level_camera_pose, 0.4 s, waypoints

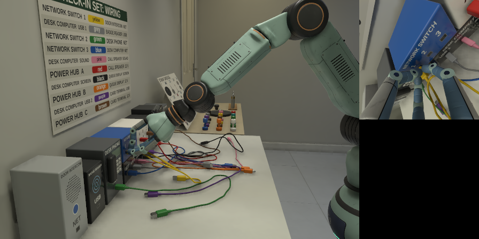R -146 272 820, -80 60 4, 60 80 -5, 2, tips 0 0 142, 13 7 146, -12 4 146. Base. Camera 381, 0 22 98, 100 1 0
R463568455420560504560580495002t500500500i500500500m500500500 B500500500

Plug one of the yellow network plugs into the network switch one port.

R461568455420559504559580495013t500511492i475486482m526488482
